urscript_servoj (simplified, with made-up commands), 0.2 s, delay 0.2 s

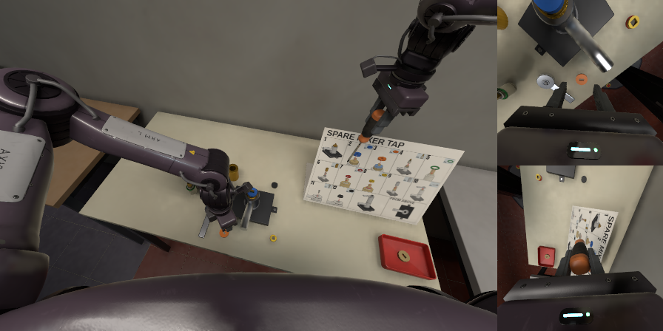R joints 144 42 -145 96 -73 35 -141, 500 -323 383, 0 0 -100, 100 2 0, 29. L joints 94 20 -126 113 -56 -10 -64, 348 76 100, 0 0 -100, -89 -46 0, 51. Torso joints 854. Base. Head 0 55. Camera 128 -1 734, 57 0 -82, 0 -100 0
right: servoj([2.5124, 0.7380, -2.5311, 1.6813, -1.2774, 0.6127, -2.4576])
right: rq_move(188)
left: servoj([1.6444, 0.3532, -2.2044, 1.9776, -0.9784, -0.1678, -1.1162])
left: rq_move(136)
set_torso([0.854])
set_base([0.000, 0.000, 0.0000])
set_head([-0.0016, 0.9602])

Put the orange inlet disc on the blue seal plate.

right: servoj([2.5117, 0.7396, -2.5315, 1.6831, -1.2760, 0.6107, -2.4565])
right: rq_move(255)
left: servoj([1.4746, 0.3834, -2.2351, 1.8899, -0.9141, -0.2926, -1.1898])
set_torso([0.855])
set_base([0.000, 0.000, 0.0003])
